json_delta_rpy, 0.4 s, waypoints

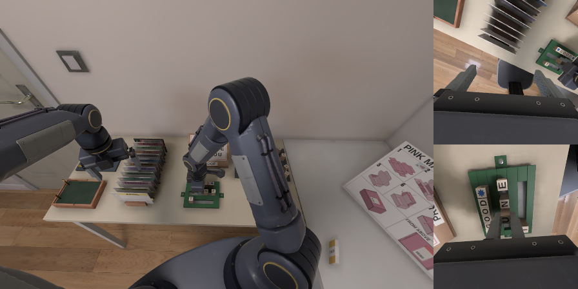R 405 -80 59, -1 0 -100, -93 36 1, 16. L 445 166 275, 0 0 -100, 0 -100 0, 110. Base. Camera 46 -26 776, 61 -22 -76, -34 -94 0

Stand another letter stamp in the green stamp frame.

{"right": {"position": {"x": -0.1, "y": 0.5, "z": -6.0}, "rotation": {"roll": 0.0, "pitch": -0.1, "yaw": 0.1}, "grip": 0.00}, "left": {"position": {"x": -0.4, "y": 0.3, "z": 0.3}, "rotation": {"roll": 0.1, "pitch": -0.1, "yaw": 0.0}}}
